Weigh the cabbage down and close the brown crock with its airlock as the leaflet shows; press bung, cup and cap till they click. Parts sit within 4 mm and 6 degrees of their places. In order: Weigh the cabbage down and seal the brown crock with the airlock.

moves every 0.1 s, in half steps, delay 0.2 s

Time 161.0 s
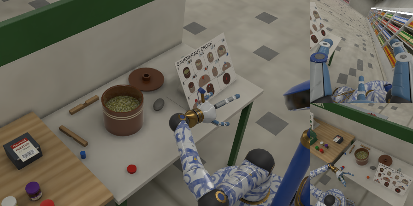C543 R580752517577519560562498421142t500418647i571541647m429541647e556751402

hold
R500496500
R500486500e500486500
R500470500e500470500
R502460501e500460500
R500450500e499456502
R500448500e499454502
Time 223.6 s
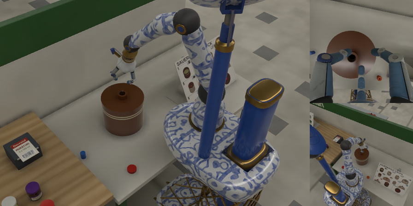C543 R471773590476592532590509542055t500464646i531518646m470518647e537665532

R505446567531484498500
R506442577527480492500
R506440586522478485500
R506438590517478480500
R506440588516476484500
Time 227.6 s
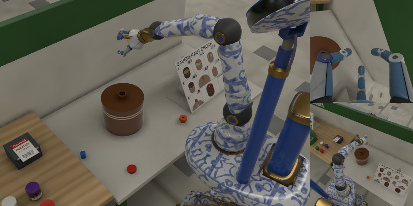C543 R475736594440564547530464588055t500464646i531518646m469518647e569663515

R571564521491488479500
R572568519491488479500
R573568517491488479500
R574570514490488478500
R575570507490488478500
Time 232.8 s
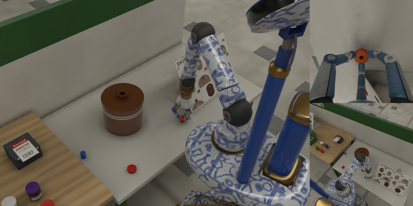C543 R548836582500600500467500595029t500477645i521512645m482511646e555695560

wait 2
R500478500
R500452500
R494436498
R487428499t500526486i468481477m531481476
R477424499t500529483i464479473m535479472
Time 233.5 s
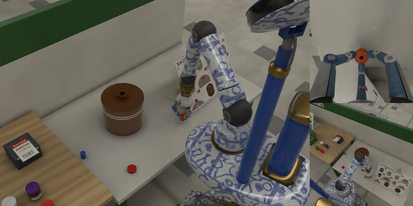C543 R548829582500600500467500595029t500477645i521512645m482511646e557688554

R465424496t500532480i461478468m538477467
R453428498t500533479i460477466m539477465
R445432497
R436436497
R428438496
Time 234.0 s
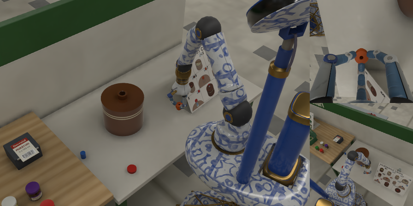C543 R539809581500600501467499595028t500478645i520511645m482511645e556677539

R424442496
R417448496
R415452497
R413454496
R411458495
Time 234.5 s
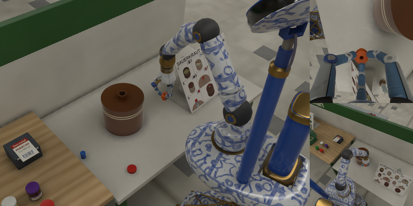C543 R518793580500600500467500595028t500478644i520511645m483511645e551675530

R411462495
R408464497
R408466496
R408470496
R413478496
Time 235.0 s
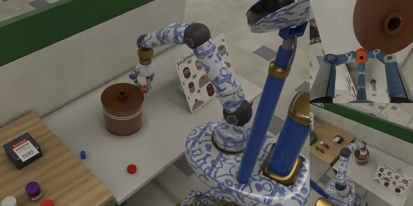C543 R493781580500600500468500595028t500478644i520511645m483511645e542680529

R424490496t500532480i460478466m538476465
R439502496
R460516498
R477524499
R489518500
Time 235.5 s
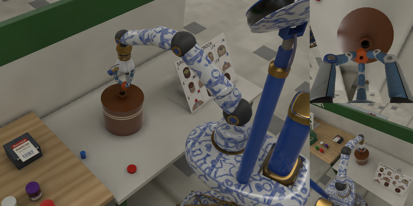C543 R472778579501600500468500595028t500478644i520512645m482511645e532690530

hold
hold
hold
hold
R504514502499500502500
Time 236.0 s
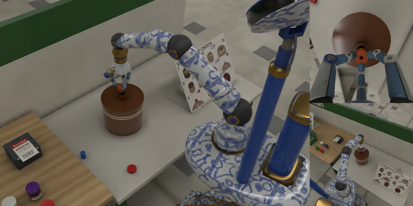C543 R470782579500600500468500595028t500478644i520512645m482511645e531692531

R505530504
R503534503
R502530501
R500524500
R500520500
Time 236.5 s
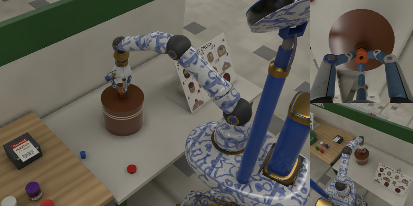C543 R471789579499600500468500595028t500478645i520512645m482510645e530694532

R500518500
R502524501498500499500
hold
hold
R500520500
